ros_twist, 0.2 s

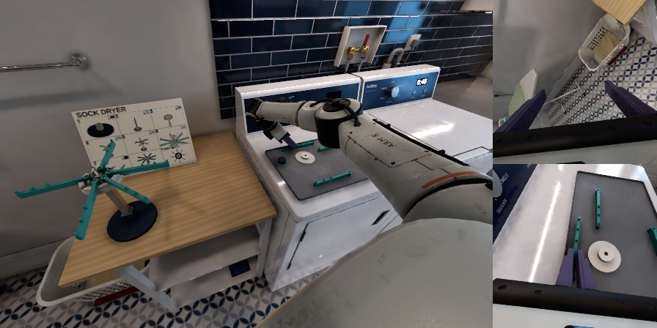R 577 -545 30, -15 -68 -72, -98 21 0, 8. L 382 538 209, 68 20 -71, -51 -56 -65, 128. Base. Camera 142 -43 483, 64 -39 -67, -52 -85 0

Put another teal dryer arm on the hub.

right_twist: {linear: {x: 0.002, y: 0.002, z: 0.044}, angular: {x: 0.00, y: 0.00, z: 0.00}}
right_gripper: {position: 0.000}
left_twist: {linear: {x: 0.000, y: 0.000, z: 0.000}, angular: {x: 0.00, y: 0.00, z: 0.00}}
left_gripper: {position: 0.128}
cmd_vel: {linear: {x: 0.000, y: 0.000}, angular: {z: 0.00}}
